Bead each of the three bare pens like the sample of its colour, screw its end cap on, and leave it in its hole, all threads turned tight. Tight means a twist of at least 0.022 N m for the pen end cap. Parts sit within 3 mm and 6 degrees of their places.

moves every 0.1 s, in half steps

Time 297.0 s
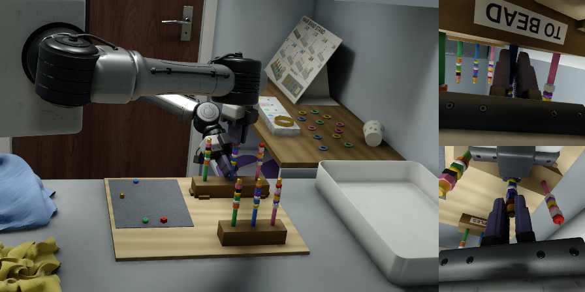C523 R529662646500600500568500573011e519595568 L529686647544558432584500554010e432633692

R500500500500570500508
hold
hold
hold
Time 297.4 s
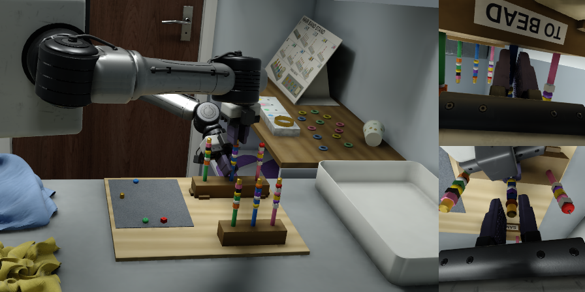C523 R529662646500600499587501549019e519594568 L529686647544558432584500554010e432633692

hold
R498500500500492500500
R498500500500452500500
R500502498500408500500
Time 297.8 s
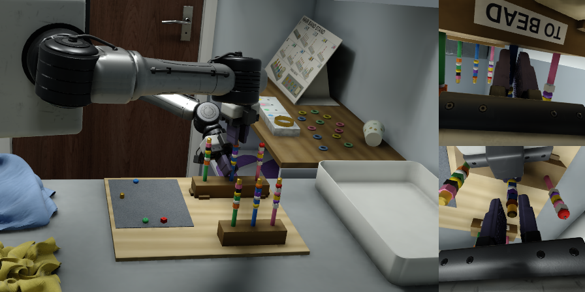C523 R529662646500600500573500569019e519594568 L529686647544558432584500554010e432633692

R500502498500388500500e500498498
R500500500500384500500
R500500500500382500500
R498502500500382500500e500500498
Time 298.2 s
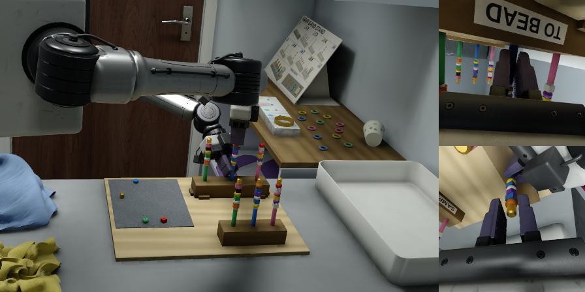C523 R529662646500600500495500600019e519595568 L529686647544558432584500554010e432633692

R498500500500382500500
R500500500500382500500
R500502500500382500500e500500500
R500500500500382500500
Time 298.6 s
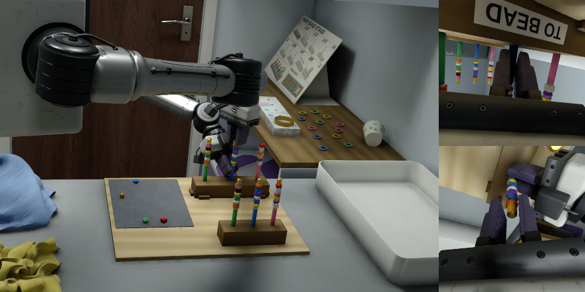C523 R529662646500600500427500569019e519595568 L529686647544558432584500554010e432633692

R500498500498382500500
R499502498498382500500
R498502500500382500500e500498498
R500500500500384500500
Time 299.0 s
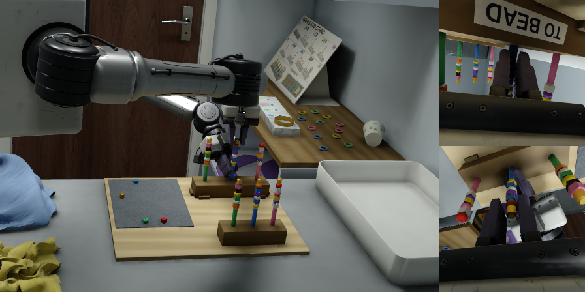C523 R529662646500600500401500488019e519595568 L529686647544558432584500554010e432633692

R500498500500384500500
R498500500500382500500e500500498
R500502500500382500500
R500500500500382500500
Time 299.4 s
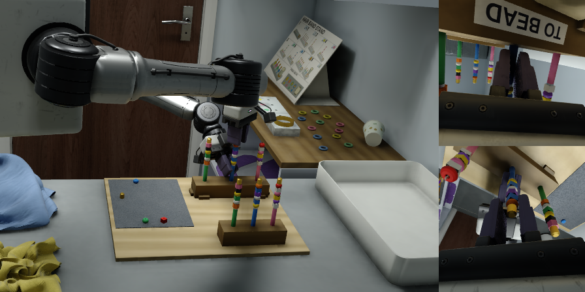C523 R529662646500600500455500411019e519595568 L529686647544558432584500554010e432633692

R498500500500382500500e500498498
R500500500500382500500
R500500500500384500500
R498502500500384500500e500498498
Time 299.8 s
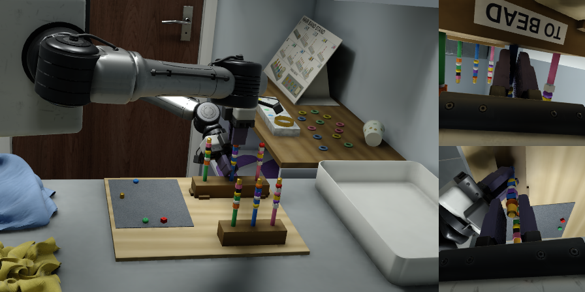C523 R529662646499600500539500408019e519596568 L529686647544558432584500554010e432633692

R500500500500382498500
R500498500500390500488
R498500500500430500500
R500502500500474500500
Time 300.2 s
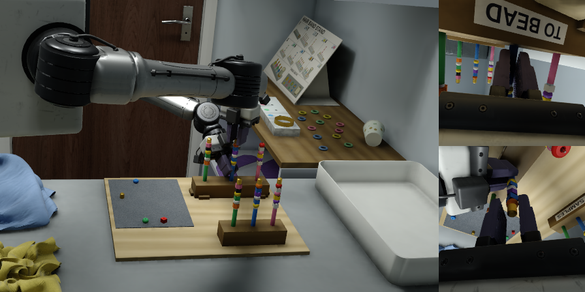C523 R529662646500600500586500449019e519596567 L529686647544558432584500554010e432633692

hold
hold
hold
hold
hold
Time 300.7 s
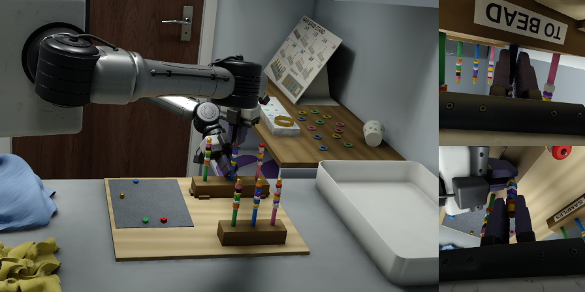C523 R529662646500600500586500449011e519596568 L529686647544558432584500554010e432633692

R498500500500548500500e500494498
R498500500500598500500
R500500500500616500500e500496502
R500500500500616500500
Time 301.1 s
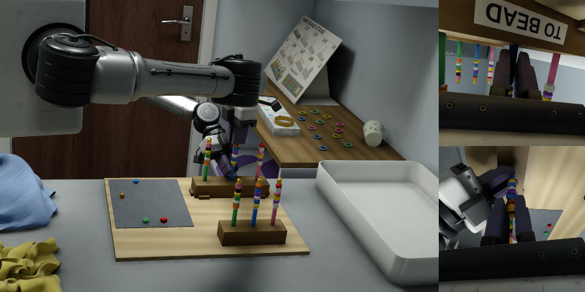C523 R529662646500600500536500407011e519595568 L529686647544558432584500554010e432633692

R500500500500618500500
R498500500500618500500e500500500
R500500500502618500500
R500500500502618500500e502494500
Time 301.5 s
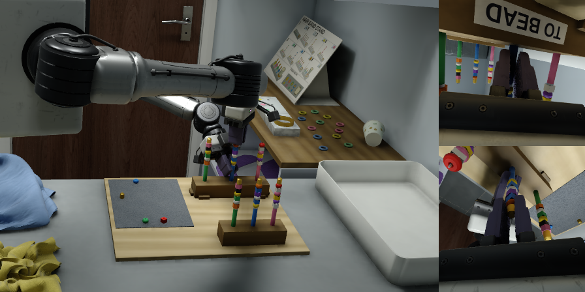C523 R529662646500600500451500413011e519596568 L529686647544558432584500554010e432633692

R500500500500618500500
R498500500500616500500
R498500500500618500500e500498500
R500500500500618500500
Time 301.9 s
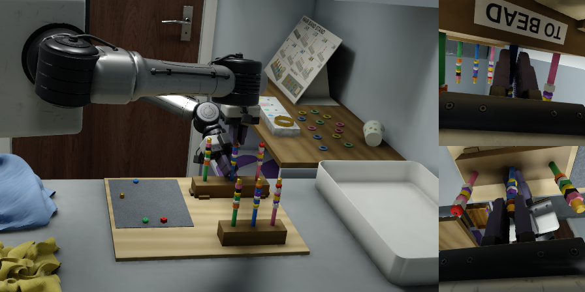C523 R529662646500600500402500481011e519595568 L529686647544558432584500554010e432633692

R500500500500616500500
R500500500502618500500e501498502
R500500500502618500500
R500500500500618500500
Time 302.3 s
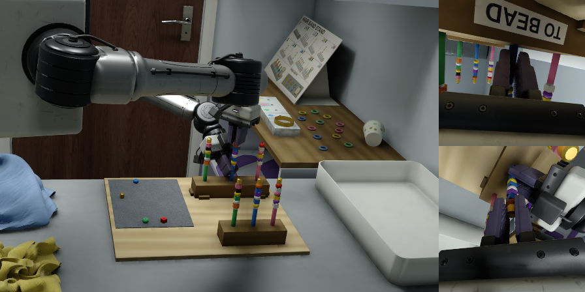C523 R529662646500600500422500563011e519595568 L529686647544558432584500554010e432633692

R498500500500618500500e500496502
R500500500500618500500
R500500500500618500500
R498500500500618500500e500498502
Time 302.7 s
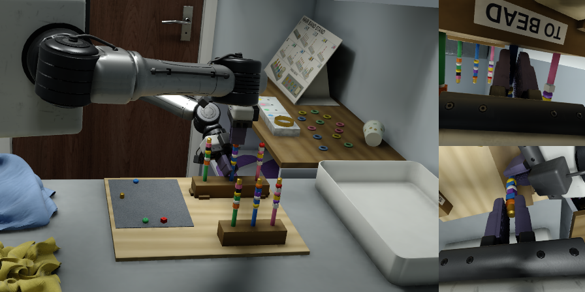C523 R529662646500600500499500600011e519595568 L529686647544558432584500554010e432633692

R498500500502618500500
R500500500502618500500
R500500498500618500500e500496500
R500500500500610500504 L500506500502500500517
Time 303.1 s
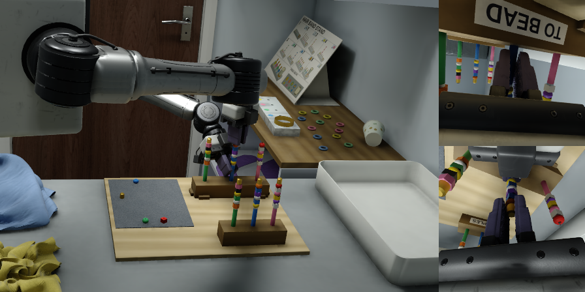C523 R529662646500600500575500566011e519594568 L529686647544558432584500554010e432633692

R500500500500570500500
R500500500500526500500
L500502498
hold
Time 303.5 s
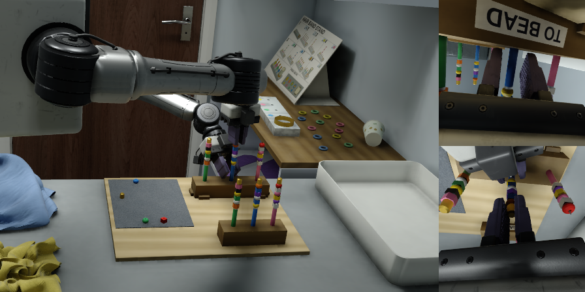C523 R529662646500600500587500549011e519594568 L529686647544559432584500554027e432633692

hold
hold
hold
R500500500500500500513
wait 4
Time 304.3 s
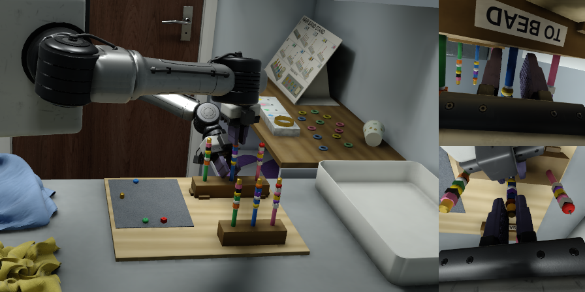C523 R529662646500600500587500549017e519594568 L529686647544559432584500554027e432633692

hold
hold
hold
R500490500 L494498509
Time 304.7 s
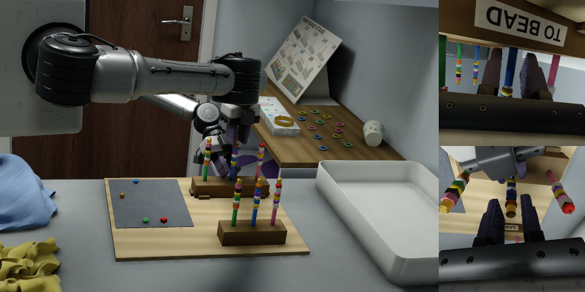C523 R529662646500600500587500549024e519594568 L529686647544559432584500554027e432633692

R500470500500498500500 L484494523
R492458498500486500500 L486490542
R477458494500466500500e512466484 L500486558
R452470484500444500500e516472483 L530488555
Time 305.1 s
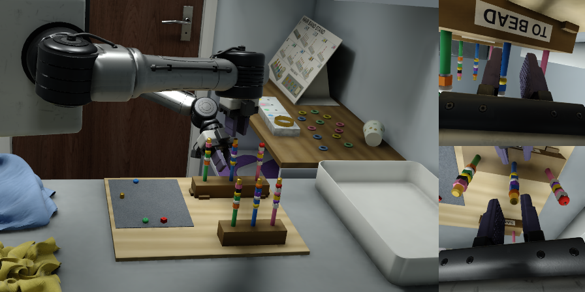C523 R527655646500600500581500559024e521589566 L527684655544559432584500554027e429632694

R424484475500428500500e518478478 L564492534e562494476
R403496466500418500500e514486479 L573498514e573494464
R400498465500416500500e510486486 L557496504e558492467
R397510466498414501500e503498495 L530504503e534500480
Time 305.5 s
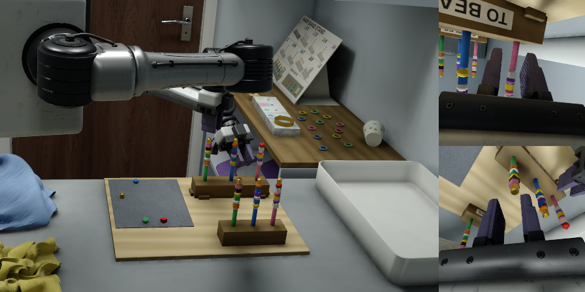C523 R509652639501600500535499594024e524585562 L540683660544559432584500554027e442631688

R397516468498414501500e497502505 L510500502
R400532469500414502500e494516509
R410550472500416502500e487528517
R418566473500416500500e485536519
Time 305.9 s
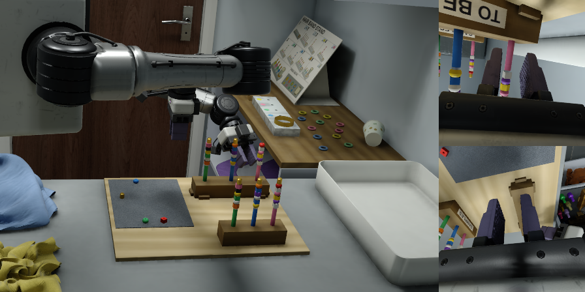C523 R490657634500600500480500598024e523588564 L541683660544559432584500554027e443630687

R421570476500416500500e479536526
R424574475500416500500e477538525
R426574475500416500500e472538530
R428574476498418500500e470538530
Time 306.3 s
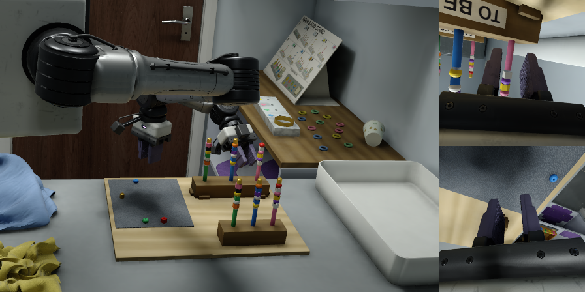C523 R473673629500600500426500567024e518596569 L541683660544559432584500554027e443631687

R429572478498418500500e467550527
R439558481500436502500e475558510
R458538486500466502500e484554498
R480522491500488500500e492542492
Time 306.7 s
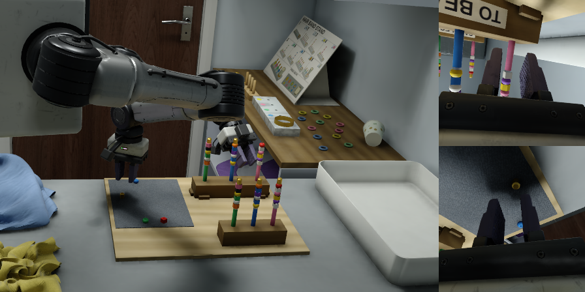C523 R458687624500600500402500520024e512607573 L541683660544559432584500554027e443630687

R492510498e496530491
R498504500e498520493
hold
R500500500
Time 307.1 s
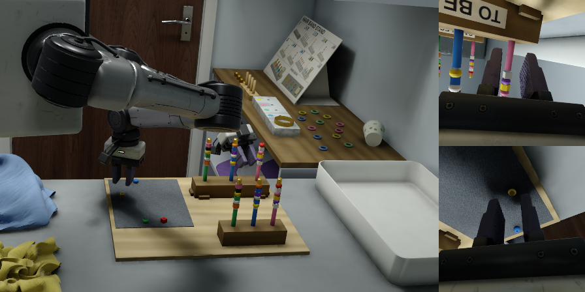C523 R457689624500600500402500519024e512612571 L541683660544559432584500554027e443631687

hold
hold
R500522500 L513506481
R500542500500500500497 L526512463500500500497
R500548498 L527514457
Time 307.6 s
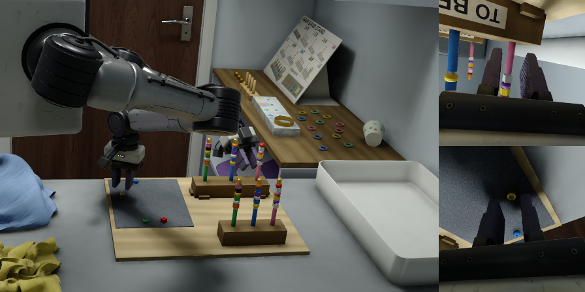C523 R457693624500600500402500519024e511615571 L544684656544559432584500554027e446632684

R500540498e490534491 L520512468
R498528500e491538485 L513508481
R500516500e495530486 L509504490
R500508500500500500497 L503500495500500500497
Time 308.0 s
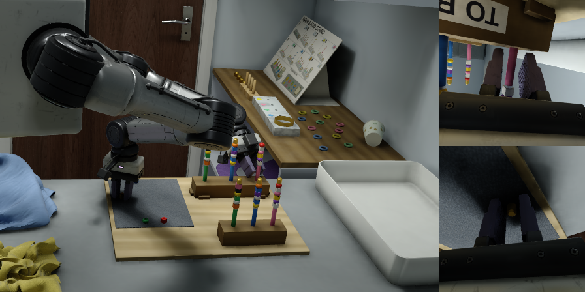C523 R457699623500600500402500519021e509621569 L547686651544559432584500554024e449633681

hold
R500500502500500500497 L500500502500500500497
hold
R500500500500500500497 L500500498498500500497
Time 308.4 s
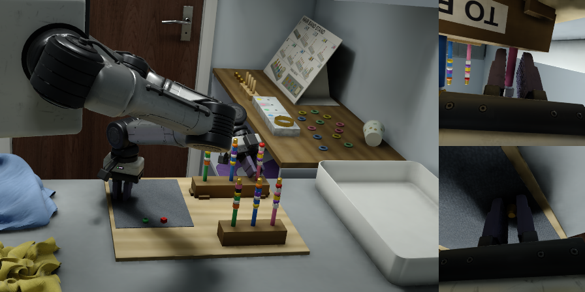C523 R457700624500600500402500519015e509622569 L547686651544559432584500554018e449633681

hold
R500500500500500500497 L500500500500500500497
hold
L500500500500500500497
